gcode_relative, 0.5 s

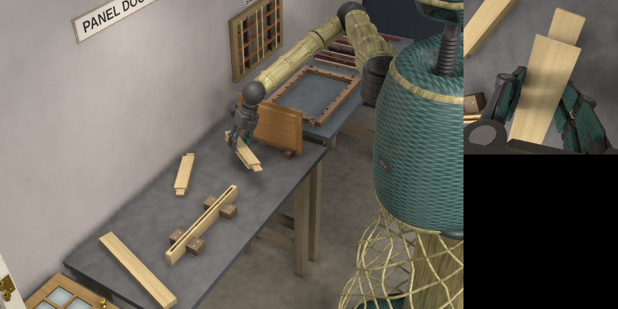R 399 -649 127, 29 -6 -96, -95 -11 -28, 49. Base. Camera 965 976 1397, -25 -75 -61, -93 36 -7

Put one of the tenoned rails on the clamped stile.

G91 G1 X57.7 Y31.4 Z35.4 A5.8 B-12.7 C-16.1 S39.7
